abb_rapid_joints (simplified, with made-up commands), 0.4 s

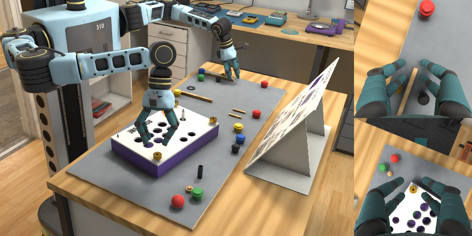R joints 96 26 -88 80 -104 103 19, 569 -165 149, 18 -29 -94, -85 -53 0, 35, tips 19 -25 131, 19 26 131, -19 26 131, -19 -25 131. L joints 103 107 -107 109 -106 69 -57, 391 558 44, 30 16 -94, 48 -88 0, 29, tips 18 23 131, 19 -22 131, -19 -22 131, -19 22 131. Torso joints 657. Base. Camera 1082 -743 679, -52 68 -52, 78 63 3
T_ROB_R: MoveAbsJ [96.3,26.1,-87.9,79.9,-104.1,102.6,19.4], v10, fine, tool0;
T_ROB_R: g_MoveTo 34.6;
T_ROB_R: Set_thumb [18.6,-25.3,131.3];
T_ROB_R: Set_index [18.6,25.5,131.3];
T_ROB_R: Set_middle [-18.6,25.5,131.2];
T_ROB_R: Set_ring [-18.6,-25.3,130.8];
T_ROB_L: MoveAbsJ [102.6,107.4,-107.5,109.2,-106.4,68.8,-56.6], v10, fine, tool0;
T_ROB_L: g_MoveTo 28.7;
T_ROB_L: Set_thumb [18.3,22.5,131.4];
T_ROB_L: Set_index [18.6,-22.4,131.0];
T_ROB_L: Set_middle [-18.6,-22.5,131.2];
T_ROB_L: Set_ring [-18.6,22.3,131.2];
Set_torso [657.4];
Set_base [0.0,0.0,0.0];

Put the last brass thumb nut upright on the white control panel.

T_ROB_R: Set_thumb [18.6,-25.2,131.2];
T_ROB_R: Set_index [18.6,25.9,131.2];
T_ROB_R: Set_middle [-18.6,25.7,131.5];
T_ROB_R: Set_ring [-18.6,-24.9,130.6];
T_ROB_L: MoveAbsJ [102.2,107.4,-107.9,109.1,-106.6,68.1,-56.5], v10, fine, tool0;
T_ROB_L: g_MoveTo 28.8;
T_ROB_L: Set_thumb [18.3,22.1,131.3];
T_ROB_L: Set_index [18.6,-22.1,130.9];
T_ROB_L: Set_middle [-18.6,-23.0,131.1];
T_ROB_L: Set_ring [-18.6,22.4,131.2];
Set_base [0.0,0.1,0.0];
